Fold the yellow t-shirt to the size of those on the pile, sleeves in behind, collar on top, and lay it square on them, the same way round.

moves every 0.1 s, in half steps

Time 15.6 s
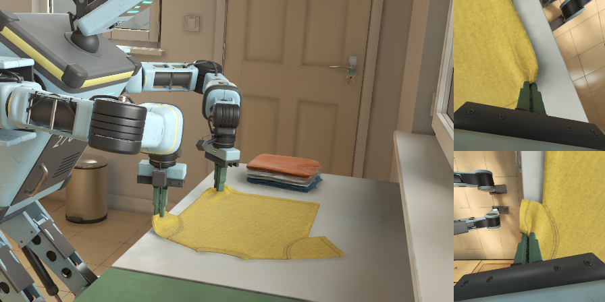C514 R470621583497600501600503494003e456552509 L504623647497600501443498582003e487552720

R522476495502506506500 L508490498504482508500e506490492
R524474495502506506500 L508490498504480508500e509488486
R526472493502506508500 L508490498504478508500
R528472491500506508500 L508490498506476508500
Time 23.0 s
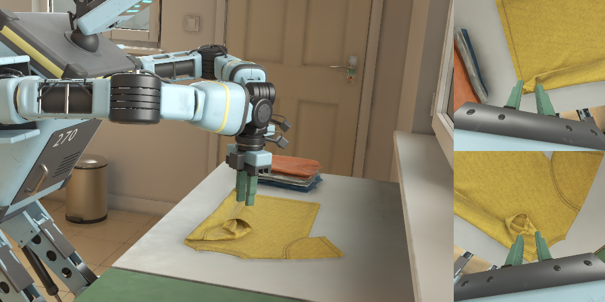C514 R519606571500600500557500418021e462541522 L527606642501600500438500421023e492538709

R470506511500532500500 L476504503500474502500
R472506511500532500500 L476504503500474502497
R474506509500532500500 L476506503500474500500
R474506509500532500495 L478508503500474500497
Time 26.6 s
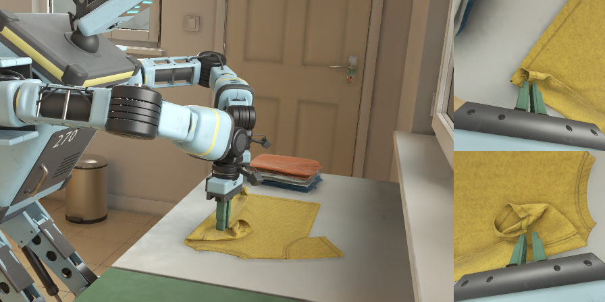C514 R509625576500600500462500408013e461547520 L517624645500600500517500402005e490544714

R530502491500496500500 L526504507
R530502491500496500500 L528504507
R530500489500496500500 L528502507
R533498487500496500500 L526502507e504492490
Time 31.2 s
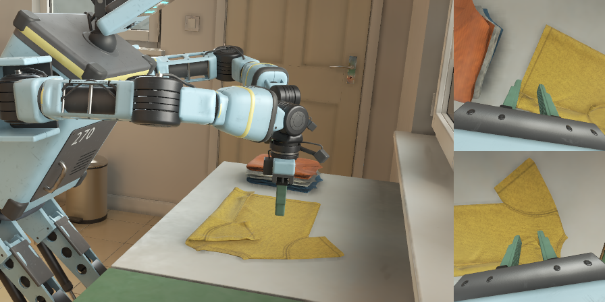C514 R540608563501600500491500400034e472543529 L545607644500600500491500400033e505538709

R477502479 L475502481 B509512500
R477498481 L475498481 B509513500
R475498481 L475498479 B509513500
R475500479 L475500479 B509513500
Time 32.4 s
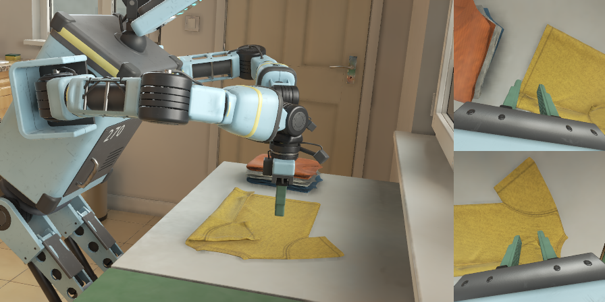C514 R540608563501600500491500400034e476540522 L544608645500600500491500400033e523537717

R477500481 L477500481 B509512500
R477500483 L477500483 B509512500
R479500483 L481500483e503492484 B508511500
R481500483 L481498483e501488486 B507510500
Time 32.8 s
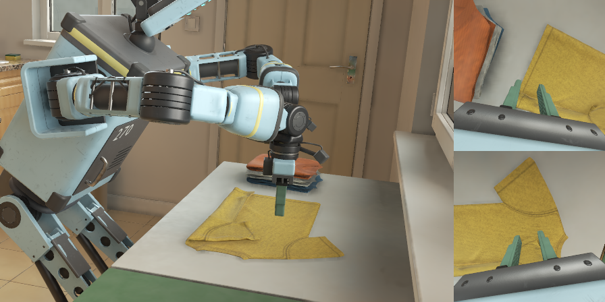C514 R540608563500600500491500400034e477539521 L545608645500600500491500400033e529536719

R483500485e484498487 L481500485e503496486 B507510500
R483500485e486494487 L480500487 B507509500
R486496489e486494487 L486498487 B506508500
R484504487e486498487 L486502489 B505507500
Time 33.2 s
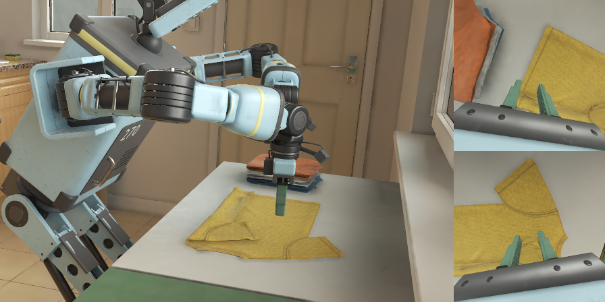C514 R540608564500600500491500400034e477539521 L545608645500600500491500400033e533535719

R486500489 L486498489 B505507500
R488500492 L488500492 B504506500
R490502494 L492502492 B503505500
R494500494 L492500494 B503504500
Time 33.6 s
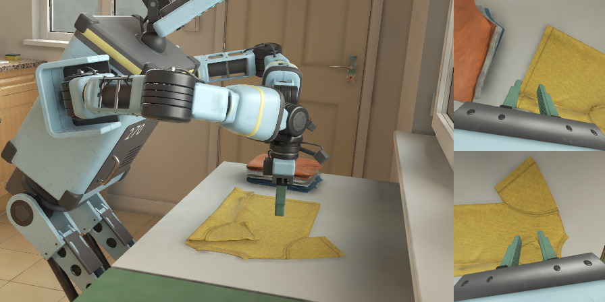C514 R540608564500600500491500400034e477539521 L545608645500600500491500400033e536535720

R494498494 L494500496
L498500498 B501501500
R498500498
hold
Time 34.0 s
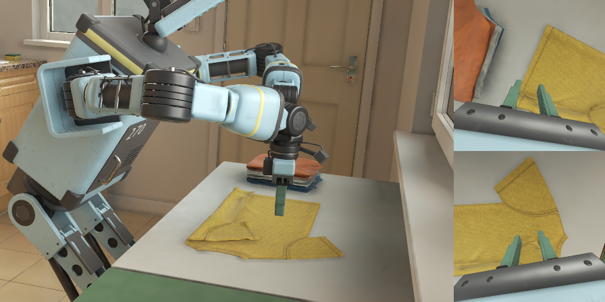C514 R540608563500600500491500400034e477539521 L544608645500600500491500400033e537534720

L500500500
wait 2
R506502498500492500500 L504502498500506500500
R512504496500486500500 L510504496500512500500
R518506497500482500500 L514506495500516500500
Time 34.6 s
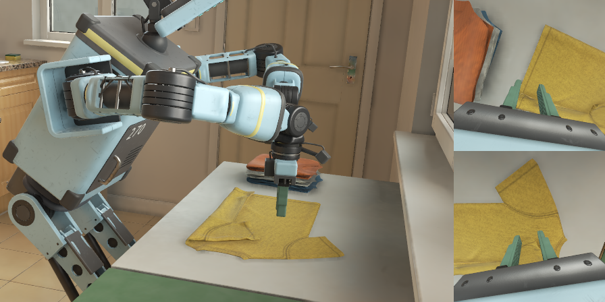C514 R541608563500600500496500400034e478539521 L545608645500600500487500401033e537535719

R520508497500478500500 L516508493500518500500
R520508495500474500500 L516508491500520500500
R522508495500472500500 L518508491500522500500
R524508493500470500500 L520508493500524500500
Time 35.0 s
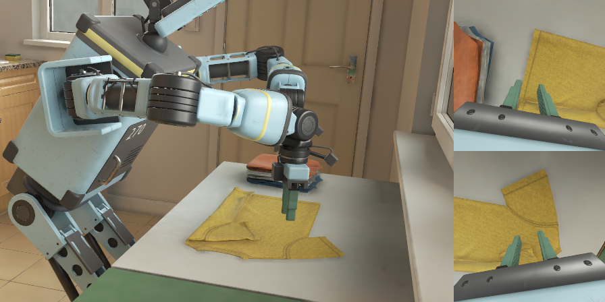C514 R545610562500600500515500401034e481541523 L549610643500600500472500404033e538537717

R528508493500468500500 L522510491500526500500
R528510493500468500500 L522512489500528500500
R528510493500466500500 L522510491500528500500
R530510493500464500500 L524510491500528500500
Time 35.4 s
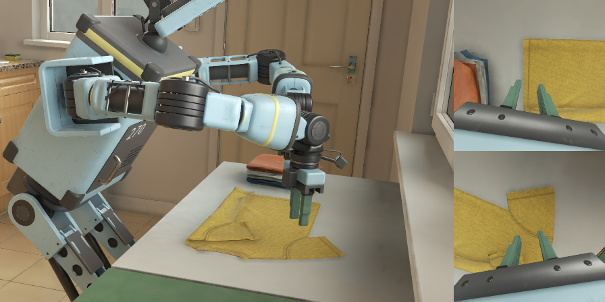C514 R551612560500600500540500408034e484543526 L554612641500600500453500412033e539540714

R530510493500466500503 L524510489498528500503
R530510493500466500500 L524510489498530500500
R530510493500466498500 L524510489500528498500
R528510493500466498500 L522510489500526498500
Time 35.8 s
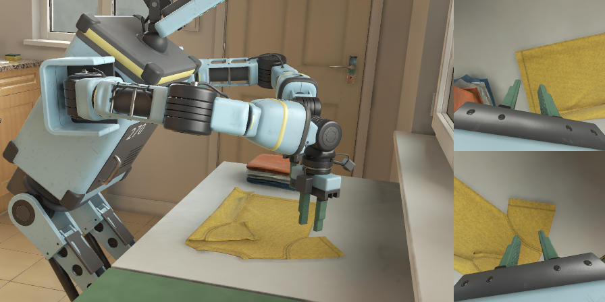C514 R558614559500600500562500422037e488546530 L560614638500600500435500424036e539542711

R526510493500468500500 L520510489500526500500
R526510495500470500500 L520510491500526500500
R524508495500472500500 L520508493500524500500
R522506495500474500500 L518508493500520500500
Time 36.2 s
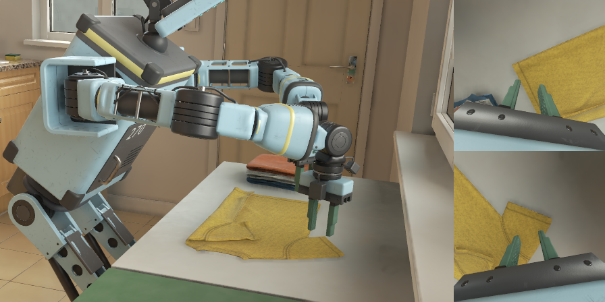C514 R564616557500600500579500438037e491549535 L564616636500600500421500439036e539545707

R520506495500476500500 L514508493500518500500
R516506497500480500500 L512506494500516500500
R514506497500484500500 L512504494500514500500
R508504498500490500500
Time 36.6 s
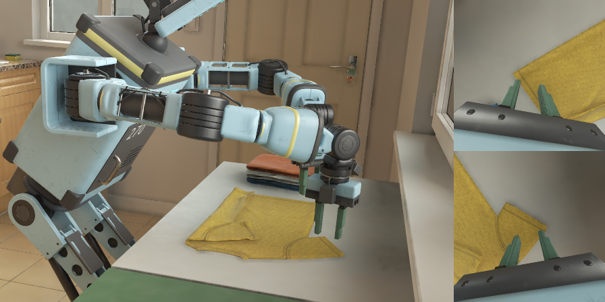C514 R567618556500600500587500452037e494551538 L567618635500600500414500449036e540546705

hold
L500500500
hold
R500500498 L500502500
R500508498 L502510500e498498502
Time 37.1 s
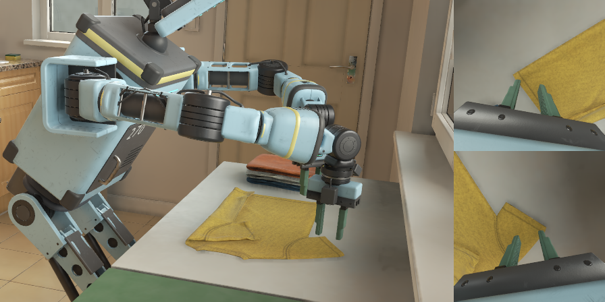C514 R568618556500600500588500453037e494551539 L567618634500600500414500450036e540547704

R502516498 L502518500e500504496
R502524498 L504522500e500508496
R502528496 L504526502
R502522496 L504522500
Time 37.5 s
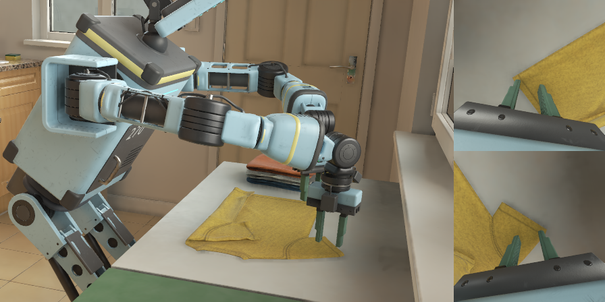C514 R568622555500600500588500453037e495553540 L568622635500600500414500450036e540548704

R500520498 L502520500
R500512500 L502512500
hold
hold
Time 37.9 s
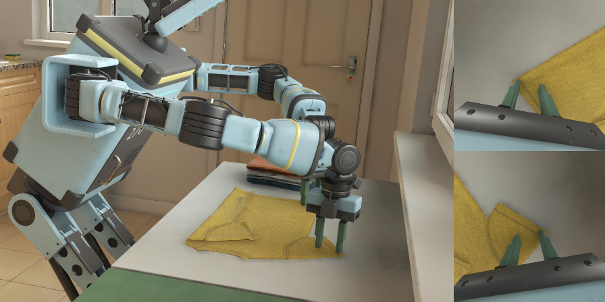C514 R568625555500600500588500453037e495555540 L568625635500600500414500450036e540550703

hold
R502500500 L500500500
R502504500 L500504500
R500506500 L500506500
R500506500 L500506500
